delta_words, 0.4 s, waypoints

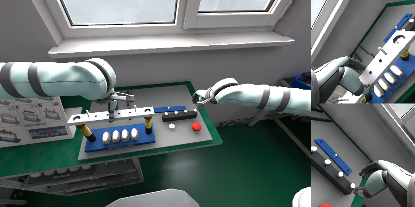R 210 444 378, -1 100 0, -13 0 99, 33, tips 12 17 105, 20 62 105, 6 62 106. L -145 362 260, -7 96 -26, 15 -25 -96, 38, tips 13 -14 104, 20 -64 105, 5 -64 105. Base. Head -9 41. Camera 551, 2 76 65, 100 -2 0

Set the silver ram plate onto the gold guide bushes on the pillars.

R right 0 open 1t500500500i500500500 L right 1 down 3 near 3 tipaway 0 close 15t502469490i498516497m500515495 B500500500
